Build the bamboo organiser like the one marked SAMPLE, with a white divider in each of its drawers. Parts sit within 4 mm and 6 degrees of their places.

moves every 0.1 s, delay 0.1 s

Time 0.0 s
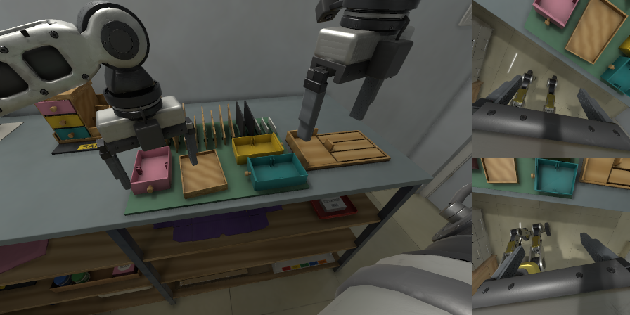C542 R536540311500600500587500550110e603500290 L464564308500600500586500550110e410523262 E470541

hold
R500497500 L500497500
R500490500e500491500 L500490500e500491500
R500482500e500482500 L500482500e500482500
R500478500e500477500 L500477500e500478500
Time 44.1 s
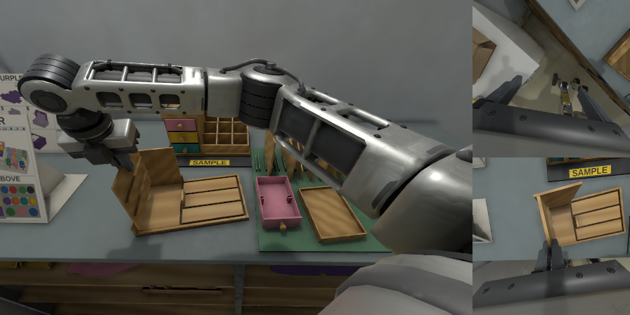C542 R434579325496597526599500516004e508533319 L380549260500600500586500550110e376521193 E470541

R493516506
R497508503
R499502501
hold
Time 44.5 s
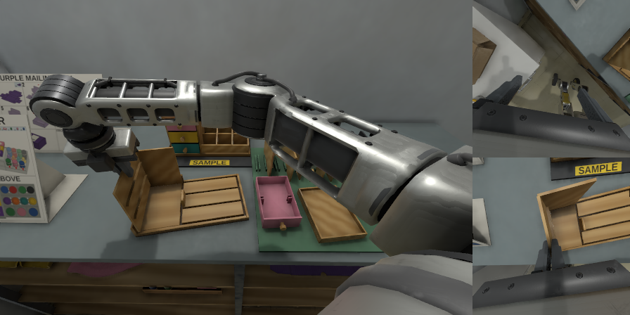C542 R432584327495596526599500517004e506535318 L380549260500600500586500550110e376521193 E470541

hold
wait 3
R495502501500499500500
R491505502499499499500
R493506506
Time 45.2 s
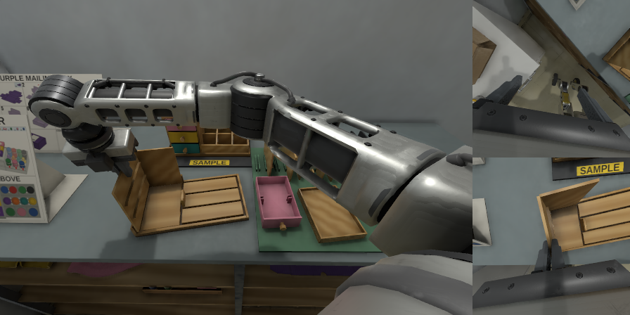C542 R431584327495597526598500517004e506535317 L380549260500600500586500550110e375521193 E470541

R496505511
R499505508
R500506502
R500509500
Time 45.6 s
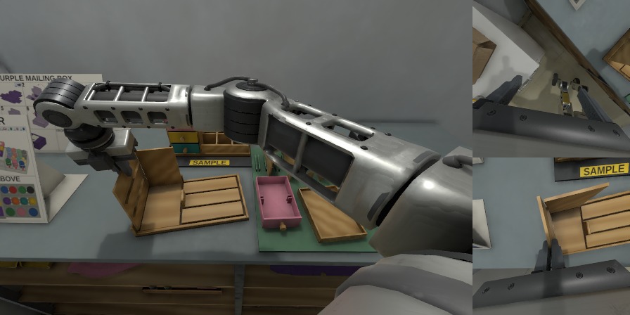C542 R429587330496597525598500517004e503537316 L380549260500600500586500550110e376521193 E470541

R500512499
R500509499501500500500
hold
hold
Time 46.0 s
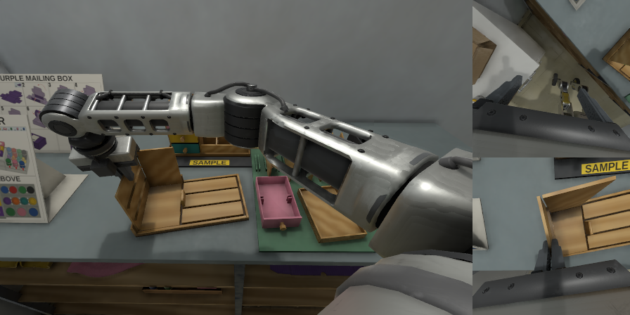C542 R429590330496597525598500517004e503538315 L380549260500600500586500550110e375521193 E470541

hold
hold
R500502500500500500512
hold
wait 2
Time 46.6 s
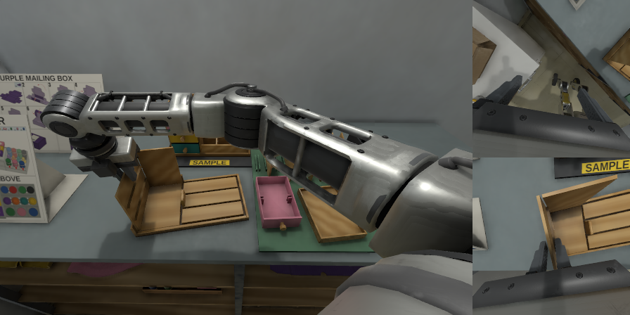C542 R429591329496597525598500517016e503539315 L380549260500600500586500550110e376521193 E470541

R501493499
R501483496e501487502
R502475494
R503472493
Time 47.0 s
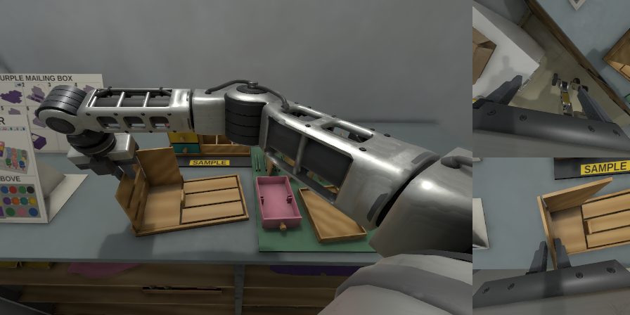C542 R429587329496597525598500517016e504536316 L380549260500600500586500550110e376521193 E470541

R509471496499500500500
R518471501499501500500
R531470508498502500500
R542469513496502499500
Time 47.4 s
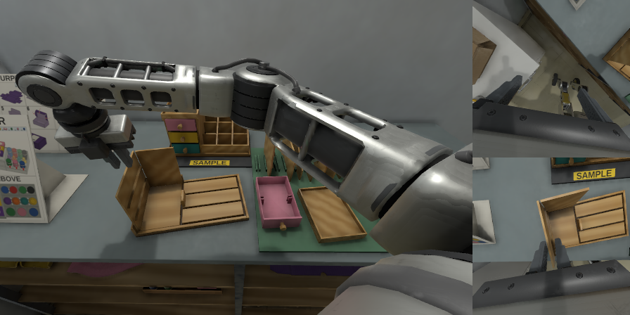C542 R435573328496597525599500516016e511529320 L380549260500600500586500550110e376521193 E470541

R551472519495503499500e545489518
R555478523495503499500e551484516
R557484526494504499503e552486512
R557490528492505499500e549495508
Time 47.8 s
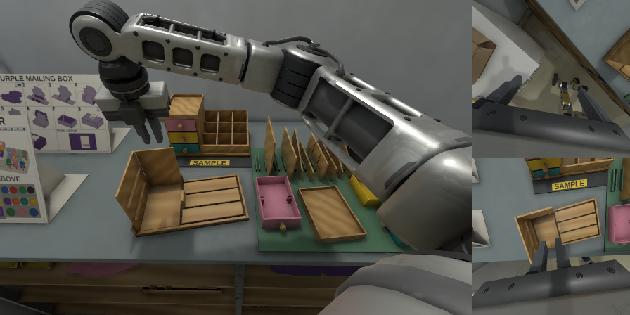C542 R454563335497598519599500513016e526525326 L380549260500600500586500550110e376521193 E470541

R557494530490506498500e546498504
R556495531489507499500e544492500
R555495532491506499500
R555495533495503499500
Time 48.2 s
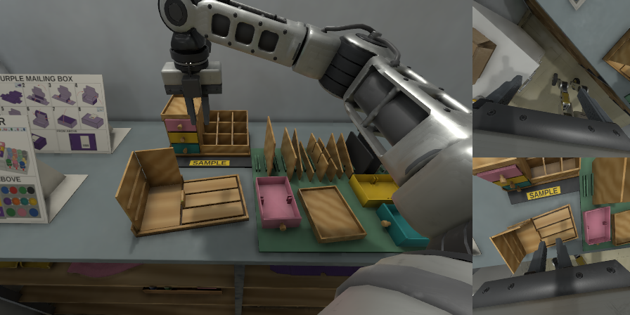C542 R482559350499600504600500503019e552522328 L380549260500600500586500550110e376521193 E470541

R554499534497502500500
R553506534499501500500
R552516534e528507494
R549525532e523507495
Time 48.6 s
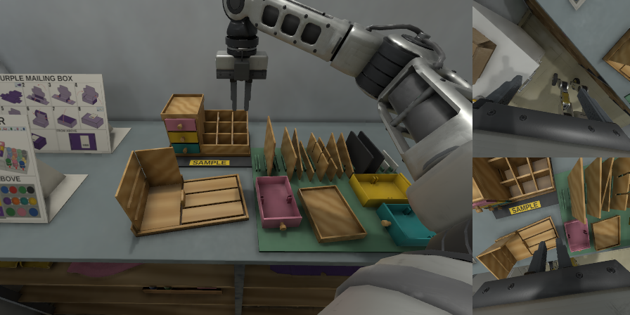C542 R503559363499600499600501500019e562524327 L380549260500600500586500550110e375521193 E470541

R542531528
R533532522
R523527515
R514520509
